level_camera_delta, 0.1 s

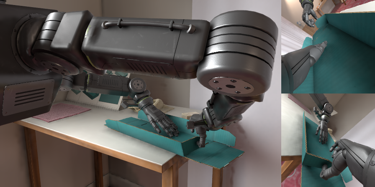R 165 298 739, -5 94 34, -14 -34 93, 29, tips 13 11 91, 13 68 91, 5 37 62, -8 34 55, -18 33 50. L 57 355 922, 9 99 3, -71 4 70, 25, tips 46 -87 62, 22 -121 81, 4 -129 86, -15 -121 82, -33 -103 72. Base. Camera 1082, 0 20 98, 100 1 0

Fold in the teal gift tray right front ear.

R488499516500482500499t500501500i500500500m500500499r500500499l500500500 L497507501503501504485t500500500i500499499m505521517r500500500l500500499 B500500500
